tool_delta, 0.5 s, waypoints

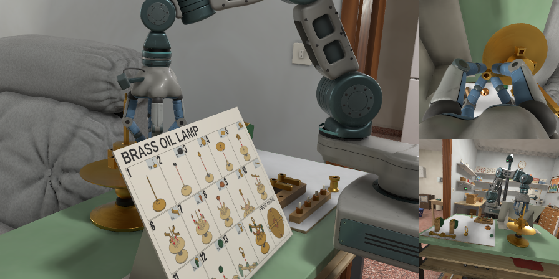R -104 302 1081, -1 100 -1, -18 1 98, 21, tips 0 -21 157, 20 0 157, 0 19 157, -20 0 157. Base. Camera 498, 1 26 96, 100 -4 0

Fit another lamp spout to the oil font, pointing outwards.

R500500513500500500485t500510496i486500493m503485492r517500492 B500500500
